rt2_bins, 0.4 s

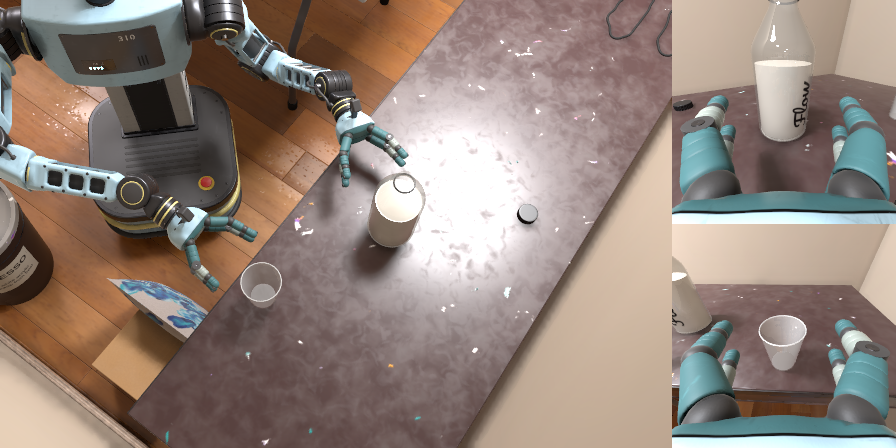R 618 193 128, 66 72 -24, 74 -67 0, 107, tips 19 -61 131, 19 62 131, -19 62 131, -19 -62 131. L 443 513 90, 97 24 0, 24 -97 0, 112, tips 19 66 131, 19 -66 131, -19 -66 131, -19 66 131. Camera 1103 247 1434, -37 11 -92, 17 98 5

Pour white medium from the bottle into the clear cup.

0 141 144 91 126 129 128 32 128 131 128 128 124 129 128 124 129 128 132 129 173 139 129 128 128 128 0 128 128 128 128 128 128 128 128 128 128 128 128
